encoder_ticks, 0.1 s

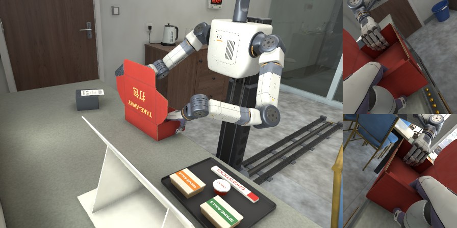R joints 37 28 -29 78 85 -84 -71, 554 -138 824, 1 21 -98, -4 98 21, 3, tips 16 43 120, 21 60 124, 5 62 123, -12 63 122, -27 67 109. L joints 32 26 -27 88 75 -83 -58, 529 116 819, 0 -14 -99, -7 99 -14, 7, tips 15 -41 122, 20 -61 124, 4 -64 124, -12 -62 121, -27 -72 109. Torso joints 676. Base. Camera 1162 823 1366, -58 -69 -44, -78 62 6
2474,2361,1715,2933,3017,1094,1243,3,16,43,120,21,60,124,5,62,123,-12,63,122,-27,67,109,2412,2339,1742,3046,2906,1100,1384,7,15,-41,122,20,-61,124,4,-64,124,-12,-62,121,-27,-72,109,676,0,0,2048

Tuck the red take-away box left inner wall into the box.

2472,2351,1711,2902,3013,1102,1233,0,20,69,106,20,42,117,5,56,121,-12,58,120,-27,65,109,2417,2340,1741,3057,2896,1100,1401,0,16,-47,120,20,-60,124,4,-64,125,-12,-61,121,-28,-72,109,675,0,0,2048
